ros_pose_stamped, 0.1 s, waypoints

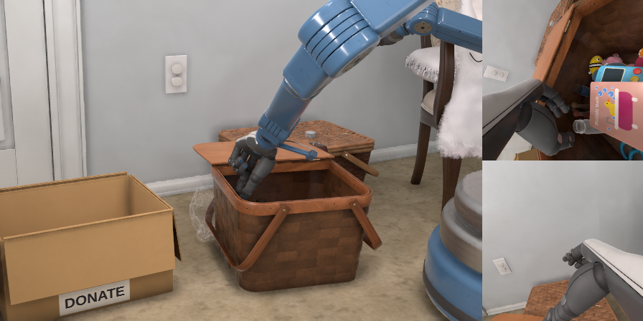R 797 76 542, 40 65 -65, 90 -39 17, 136, tips 21 -15 175, 30 148 177, 6 149 178, -18 150 173, -40 147 146. L 578 555 202, 20 36 -91, -85 52 2, 46, tips 21 -33 177, 34 -100 178, 9 -101 177, -14 -57 94, -30 -55 85. Camera -818 1391 807, 82 -48 -30, -50 -87 3
right_pose: {position: {x: 0.7966, y: 0.0762, z: 0.5421}, orientation: {x: -0.738, y: -0.527, z: -0.389, w: 0.162}}
right_gripper: {position: 0.1363}
right_thumb: {thumb_x: 0.0212, thumb_y: -0.0155, thumb_z: 0.1753}
right_index: {index_x: 0.0299, index_y: 0.1484, index_z: 0.1770}
right_middle: {middle_x: 0.0056, middle_y: 0.1491, middle_z: 0.1780}
right_ring: {ring_x: -0.0178, ring_y: 0.1497, ring_z: 0.1727}
right_little: {little_x: -0.0399, little_y: 0.1470, little_z: 0.1459}
left_pose: {position: {x: 0.5775, y: 0.5551, z: 0.2023}, orientation: {x: -0.475, y: 0.855, z: 0.109, w: 0.178}}
left_gripper: {position: 0.0461}
left_thumb: {thumb_x: 0.0213, thumb_y: -0.0330, thumb_z: 0.1766}
left_index: {index_x: 0.0335, index_y: -0.1001, index_z: 0.1778}
left_middle: {middle_x: 0.0086, middle_y: -0.1006, middle_z: 0.1774}
left_ring: {ring_x: -0.0139, ring_y: -0.0569, ring_z: 0.0942}
left_little: {little_x: -0.0304, little_y: -0.0554, little_z: 0.0852}

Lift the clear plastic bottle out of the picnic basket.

right_pose: {position: {x: 0.7968, y: 0.0754, z: 0.5421}, orientation: {x: -0.737, y: -0.527, z: -0.390, w: 0.162}}
left_pose: {position: {x: 0.5826, y: 0.5636, z: 0.1723}, orientation: {x: -0.474, y: 0.851, z: 0.116, w: 0.193}}
left_gripper: {position: 0.0459}
left_thumb: {thumb_x: 0.0215, thumb_y: -0.0325, thumb_z: 0.1769}
left_index: {index_x: 0.0335, index_y: -0.1003, index_z: 0.1780}
left_middle: {middle_x: 0.0086, middle_y: -0.1004, middle_z: 0.1779}
left_ring: {ring_x: -0.0137, ring_y: -0.0570, ring_z: 0.0939}
left_little: {little_x: -0.0295, little_y: -0.0547, little_z: 0.0855}
